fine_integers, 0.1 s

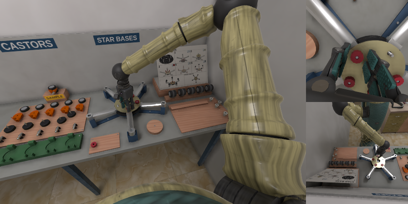R 694 -116 101, 0 -1 -100, 91 42 -1, 40. Base. Head -24 42. Camera 127 -35 624, 68 -30 -66, -40 -91 0
69422,-11616,10080,16977,26420,-112,4025,0,0,0,-4169,7250

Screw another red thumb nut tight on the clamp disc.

69429,-11654,10092,10507,29618,-75,4026,-4,0,-4,-4147,7251
